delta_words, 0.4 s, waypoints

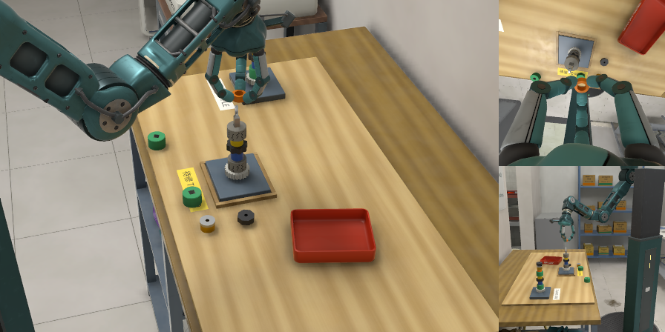R -17 727 1136, 0 100 0, -9 0 -100, 19, tips 0 -17 153, 15 9 153, -16 9 152. Base. Camera 962, 0 62 79, 100 0 0

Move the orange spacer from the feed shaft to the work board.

R right 25 down 23 near 112 tipaway 0 close 15t500506498i493496497m506497497 B500500500
